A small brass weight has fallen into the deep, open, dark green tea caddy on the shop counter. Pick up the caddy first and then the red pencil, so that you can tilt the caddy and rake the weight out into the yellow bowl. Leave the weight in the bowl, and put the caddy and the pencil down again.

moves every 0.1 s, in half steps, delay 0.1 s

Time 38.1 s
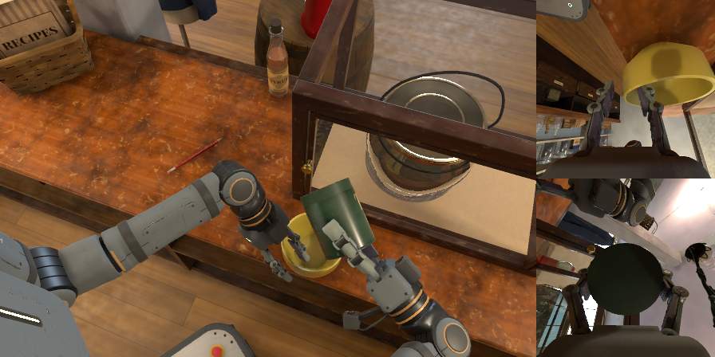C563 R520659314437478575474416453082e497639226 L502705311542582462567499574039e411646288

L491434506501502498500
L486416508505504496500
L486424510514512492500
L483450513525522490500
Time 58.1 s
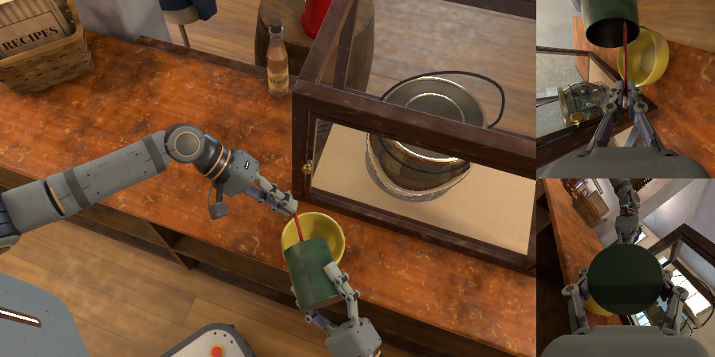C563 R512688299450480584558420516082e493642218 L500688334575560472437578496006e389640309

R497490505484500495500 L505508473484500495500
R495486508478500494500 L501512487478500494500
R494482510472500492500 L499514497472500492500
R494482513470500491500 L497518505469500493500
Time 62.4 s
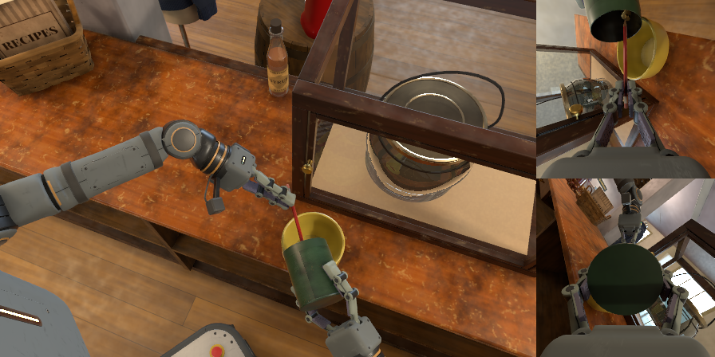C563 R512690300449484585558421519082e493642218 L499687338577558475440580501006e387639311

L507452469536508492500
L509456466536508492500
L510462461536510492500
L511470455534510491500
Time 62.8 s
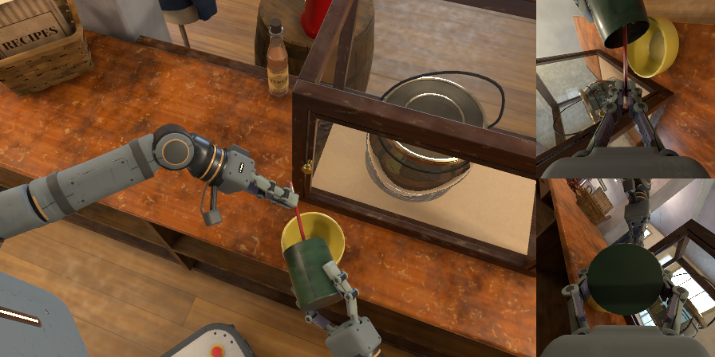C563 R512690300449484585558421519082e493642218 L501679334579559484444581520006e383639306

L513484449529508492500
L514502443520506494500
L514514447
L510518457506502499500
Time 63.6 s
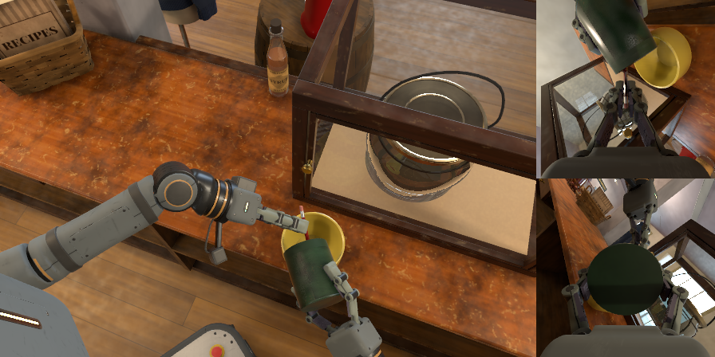C563 R512690300449484585558421519082e493642218 L504679322582557491450577539006e388641284

L484502549
L484502552
L484502549
L484500549
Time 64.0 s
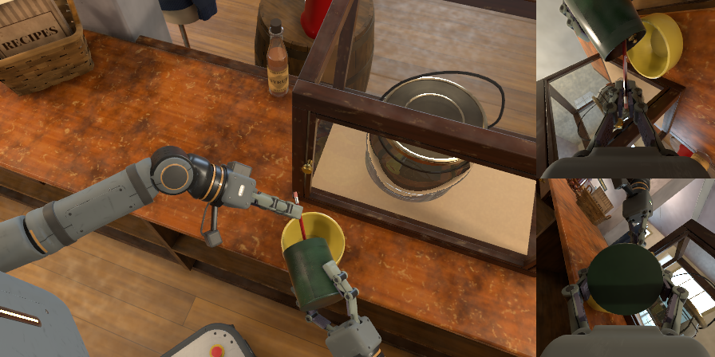C563 R512690300449484585557420520082e493642218 L502680330582557491450578538006e384640296

L484500544
L487500539
L491500525
hold
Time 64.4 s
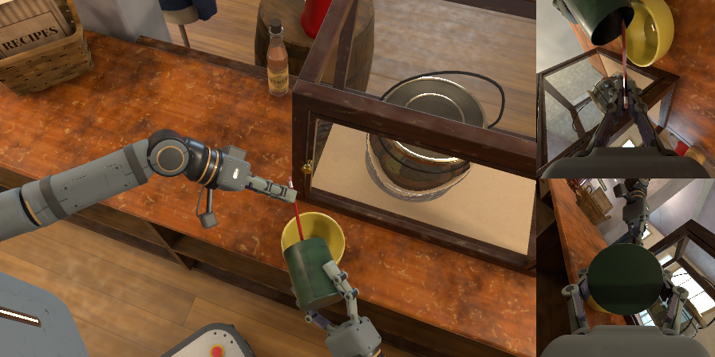C563 R512689300449484585558421519082e493642218 L499680338582557491450578538006e381637306

hold
hold
hold
R502484489501502498500 L483494504
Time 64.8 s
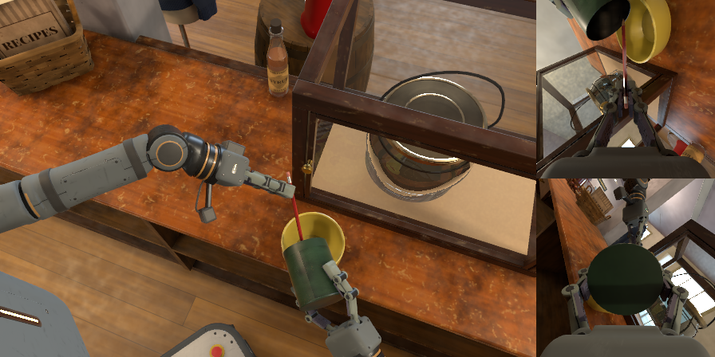C563 R512689300449484585558421519082e493642218 L499680340582557491450578538006e380637308

R504472482503502495500 L467488512502502501500
R504464482508502484500 L453484518508512505500
R503466488516504475500 L451482519516522508500
R504466500521504466500 L454488516523532512500
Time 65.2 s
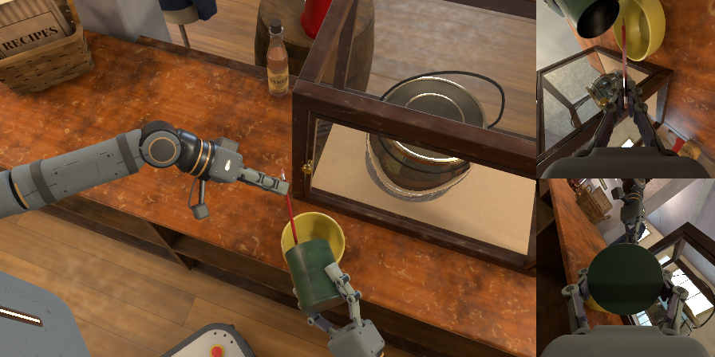C563 R512686298449485585555419518082e489644214 L495679341581558491450577540006e376633313

R509464512525506464500 L463490515526536511500
R511458521528506463500 L469494512528538512500
R511456523529506461500 L472496511528538512500
R511454523529504461500 L473500509530538512500
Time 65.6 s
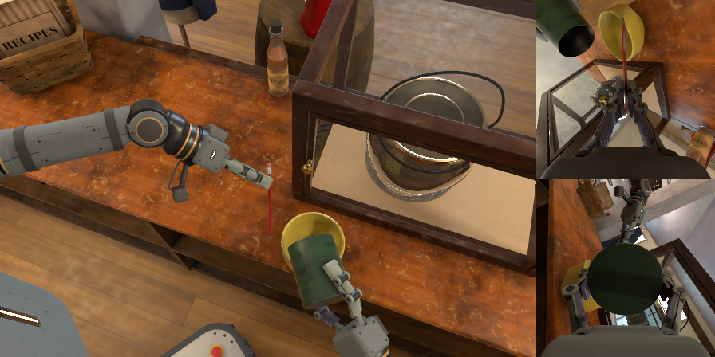C563 R514681299449484584538408505082e487644213 L488677344574565484455567559006e371624325

R511456523529504461500 L473502509530538512500
R511456523529502461500 L475504510531536510500
R511458523530502462500 L477506511531536510500
R510458525530500462500 L477508511531536510500
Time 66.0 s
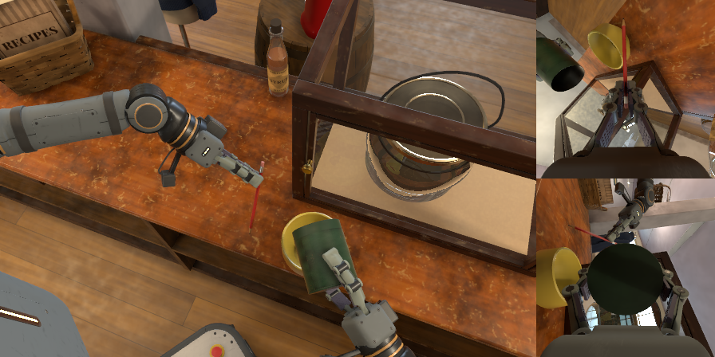C563 R515674304447482583516402489082e488644216 L484678346566573481466552578006e371620331

R512458526529500464500 L477510511531536510500
R511456528529500464500 L477512511530536509500
R512456526529500464500 L477512514530538509500
R510458525531500465500 L477512514530538509500
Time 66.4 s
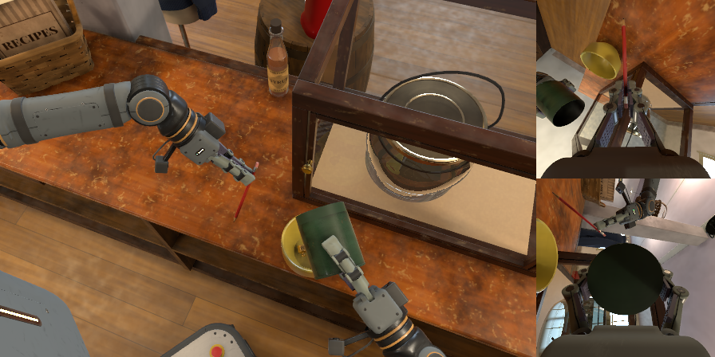C563 R518667309443480579495404472082e491642220 L480680348558579481481535592006e372619333

R511460523530500467500 L478512512531538507500
R510468518524500473500 L478512512531538507500
R507478511517500480500 L478512512530538509500
R504486505 L478512512530538509500
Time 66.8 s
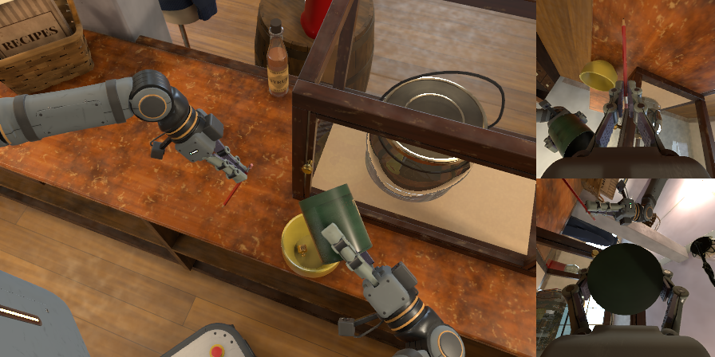C563 R519661313439478576477413457082e495640225 L477682351550585483501518598006e373620333

L475512513530538509500
R499496497501500498500 L475512513530538509500
L475512513529538511500
L475512513529538511500
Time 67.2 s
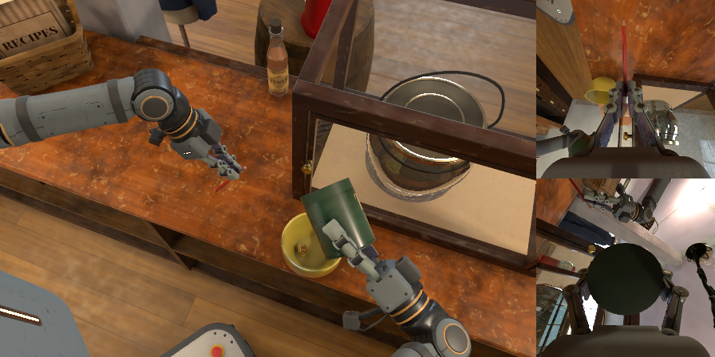C563 R520659314437478575473416453082e497639226 L473685354543590488523502597006e373620333

R499498497 L477512514527538510500
L477512514527540510500
L475512513527540510500
L474512515527540510500
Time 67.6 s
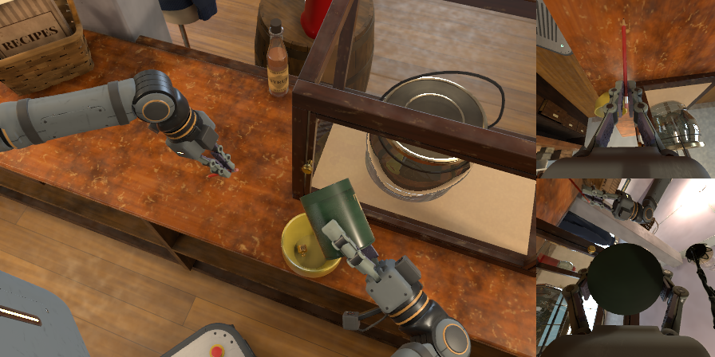C563 R520659314437478575473416453082e496639226 L469687356535593494544489589006e374621332

L474512515527538510500
L476512516527538510500
L478514517529538511500
L478514517529540511500
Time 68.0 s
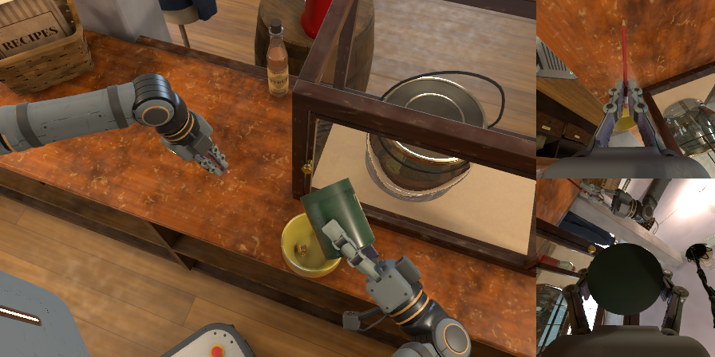C563 R520659314437478575473416453082e496639226 L465690359529596501564480574006e373622331

L478516517528540512500
L476516516526540511500
L478516517526538511500
L478518517528538512500
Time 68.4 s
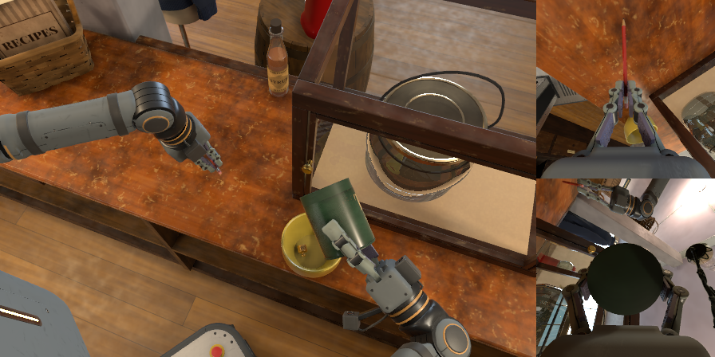C563 R520659314437478575473416453082e496639226 L462693363524596510580474554006e373623328

L478518517528538512500
L479520515528538512500
L479518515528540512500
L482520514528540512500
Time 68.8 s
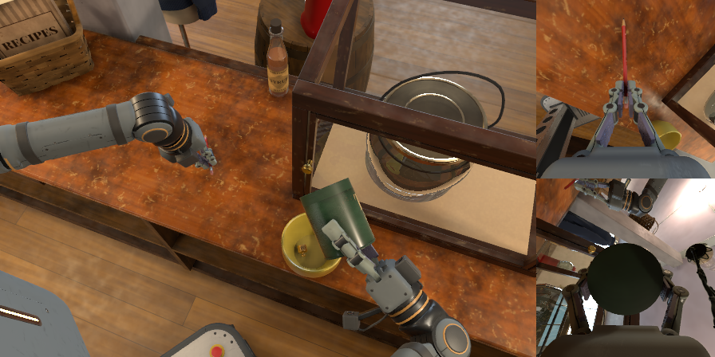C563 R520659314437478575473416453082e496639226 L458696366521596519592474530006e372625325

L482518514528540512500
L483520513527538514500
L484518511527538514500
L486518510527538514500
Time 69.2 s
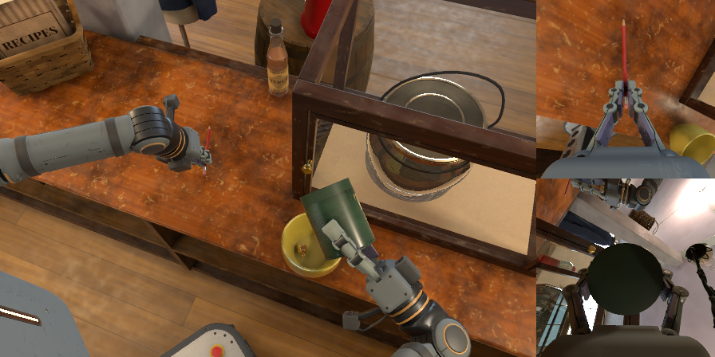C563 R520659314437478575473416453082e497639226 L455700369520594529597478504006e371627321

L489518507527538514500
L490518505527538514500
L493518503525540513500
L497520501525540513500
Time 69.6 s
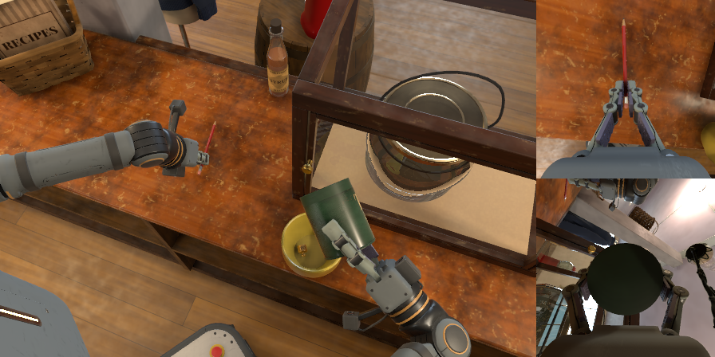C563 R520659314437478575473416453082e497639226 L453703371520590539597487480006e371629315

L498526499522536514500
L498540499517526511500
L499548497510516506500
L499548497
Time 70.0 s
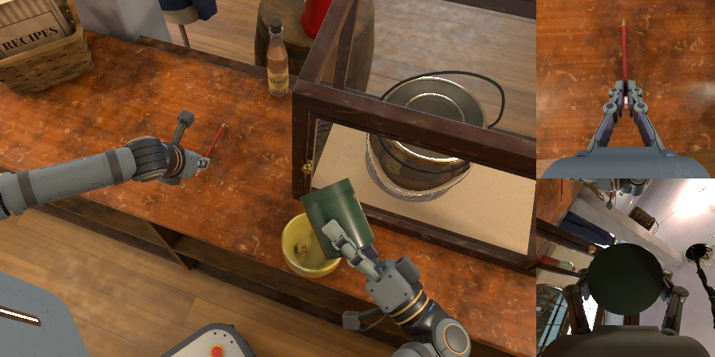C563 R520659314437478575473416453082e497639226 L453708371522586546591498459006e372632309

L499536497
L499520497
L499508497500500500520
hold
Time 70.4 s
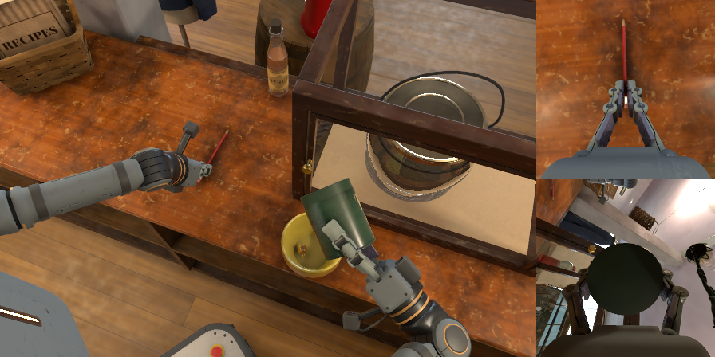C563 R520659314437478575473416453082e497639226 L453715371522586546590500456006e376635305

hold
hold
hold
hold
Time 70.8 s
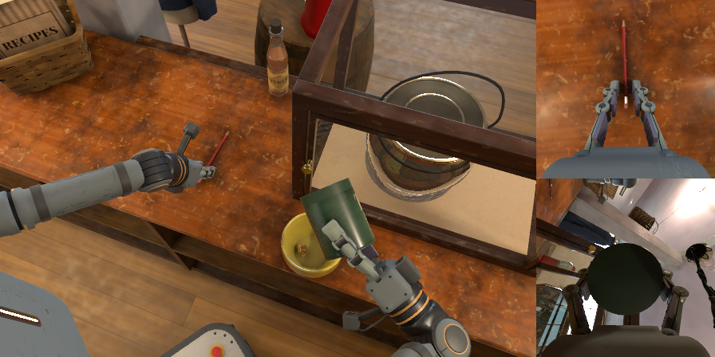C563 R520659314437478575473416453082e497639226 L453715371522586546590500456026e376635305

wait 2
L498482499
L498466499500498500514
L498444499497494498500
L499436497490488496500
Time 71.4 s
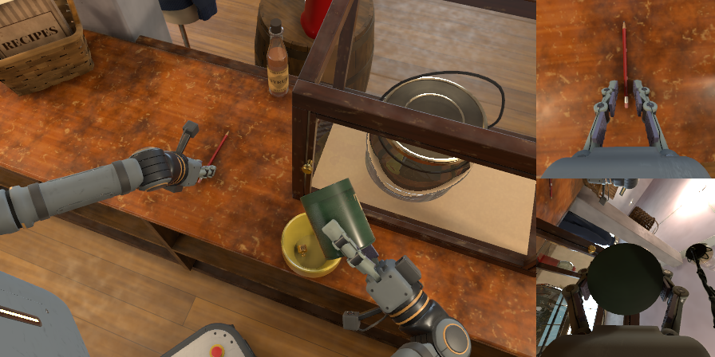C563 R520659314437478575473416453082e497639226 L453713371522586546590500456026e375634306

L504448490480480495500
L509466482474472493500
L520484468468468492500
L529488457467466489500
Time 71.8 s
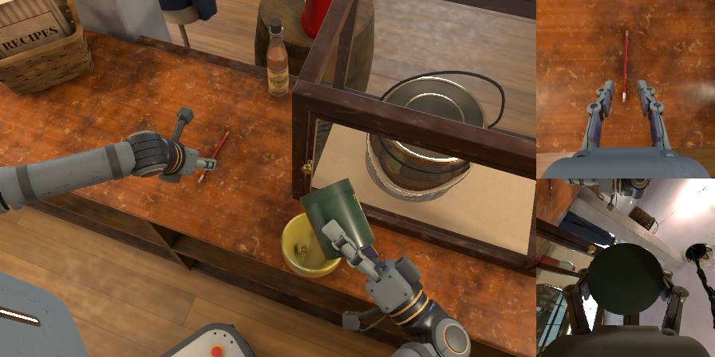C563 R520659314437478575473416453082e497639226 L453705370520589541594494466040e372630312

L536488445465468488500
L543486438465468488500
L547484432465470488500
L549484432462470488500
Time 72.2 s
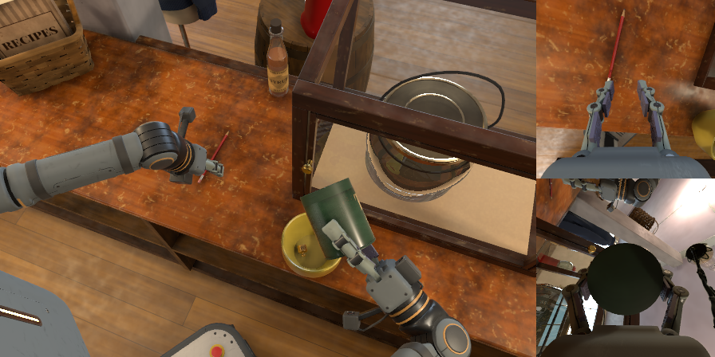C563 R520659314437478575473416453082e497639226 L459703362520594527598483486040e375633312

L550482430462470488500
L552482431462470488500
L551480433463470491500
L553480434462470493500
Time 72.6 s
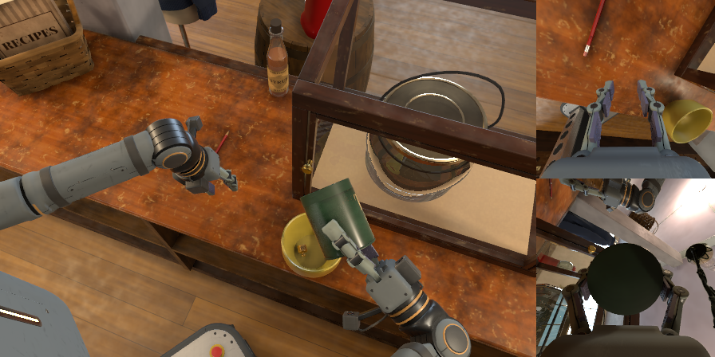C563 R520659314437478575473416453082e496639226 L467701351523597510597476508040e382637309

L553478434462468493500
L554478432464468494500
L554476432464468494500
L555476430463470496500
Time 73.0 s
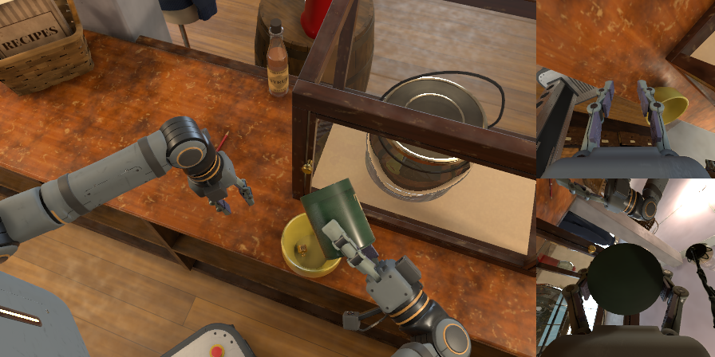C563 R520659314437478575473416453082e496639226 L476698340526596494592477530040e389641305

L558474430463470496500
L558474430463468496500
L558472430463468496500
L557472432463468496500
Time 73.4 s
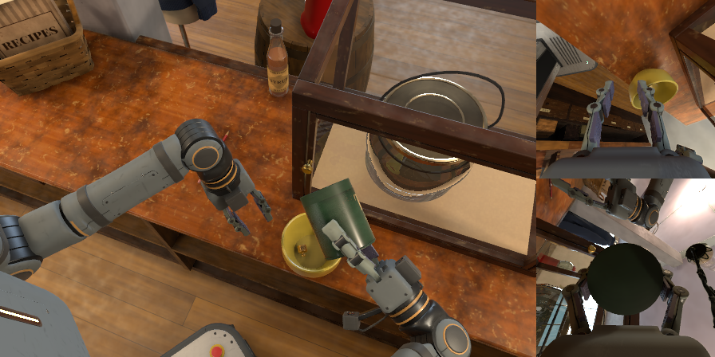C563 R520659314437478575473416453082e496639226 L486694329531593479584483551040e398644299

L557472434464470494500
L555476438465472495500
L546480449472476496500
L535484463478482498500
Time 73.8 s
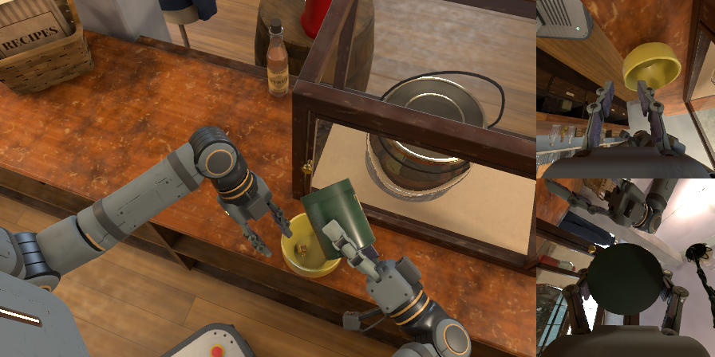C563 R520659314437478575473416453082e496639226 L495690318538586467573493568040e405646293

L518490478
hold
hold
hold
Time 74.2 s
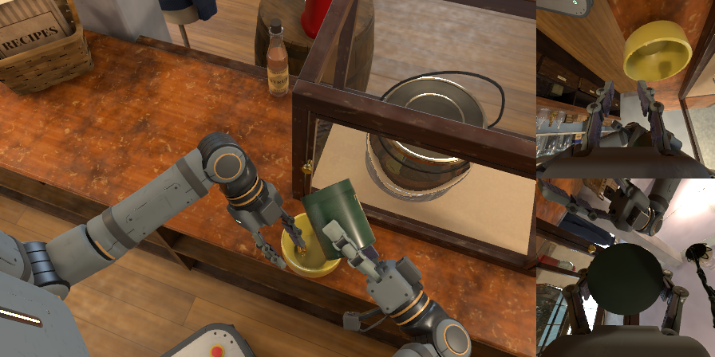C563 R520659314437478575473416453082e496639226 L500688313542583462568500574040e408646290

hold
hold
L502518497
L504538493
L509568489
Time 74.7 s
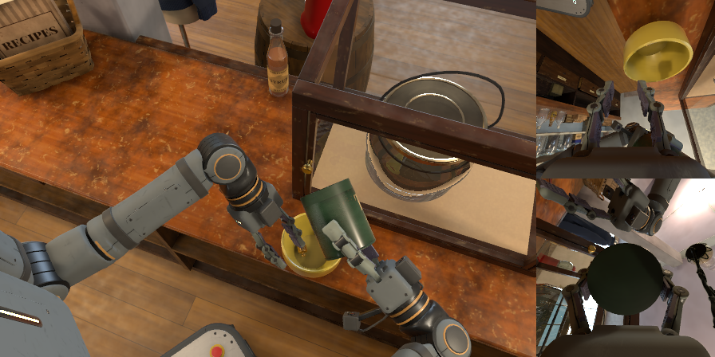C563 R520659314437478575473416453082e496639226 L500689313542582462568500573040e408646290

L511582486
L510580487
L508562491
L506536494
